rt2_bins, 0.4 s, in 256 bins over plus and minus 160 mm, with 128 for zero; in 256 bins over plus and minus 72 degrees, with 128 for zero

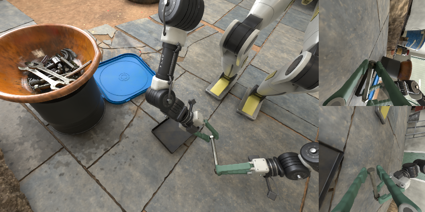R 394 11 90, -33 75 -58, -36 47 81, 30. L 499 109 88, 56 -72 -41, 25 -33 91, 23. Camera 792 -37 747, -47 -29 -83, -62 78 8

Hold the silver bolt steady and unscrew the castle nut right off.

0 128 128 128 128 128 128 192 128 128 128 128 128 128 255
